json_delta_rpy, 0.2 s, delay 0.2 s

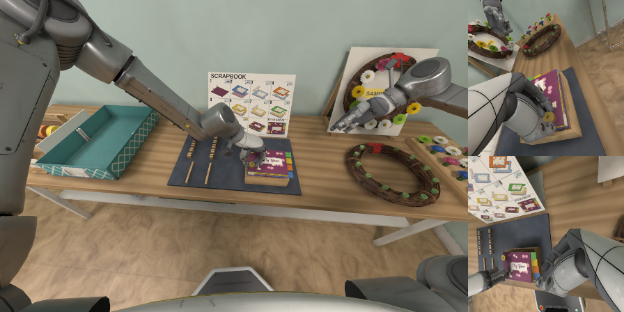R 545 -375 236, -38 86 -35, 57 -8 -82, 5, tips 16 35 135, 17 66 135, 7 47 80, -11 44 71. L 508 -93 100, 0 0 -100, -16 99 0, 16, tips 16 -34 134, 25 -66 135, 6 -65 135, -11 -46 60. Base. Head -3 48. Camera 134 -7 566, 67 -3 -75, -5 -100 0

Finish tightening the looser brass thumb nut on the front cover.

{"left": {"grip": 0.01}}
